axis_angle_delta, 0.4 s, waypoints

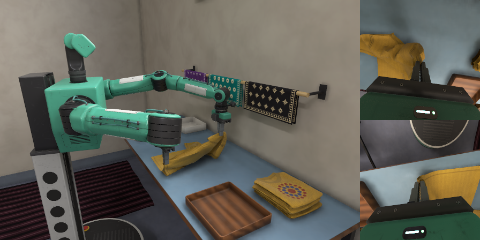R 424 -160 89, -1 1 -100, -25 97 1, 4. L 735 -80 171, 0 0 -100, 25 -97 0, 3. Base. Camera 278 -1190 637, 20 93 -31, 98 -22 -3

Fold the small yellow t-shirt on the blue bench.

right position: 0.6 -2.3 -2.1; rotation: 0.31 -0.08 -0.95 0.2; gripper: 0.1
left position: 0.6 -2.2 -2.1; rotation: 0.13 -0.98 -0.15 0.4; gripper: 0.1
base: 0.0 0.0 0.0
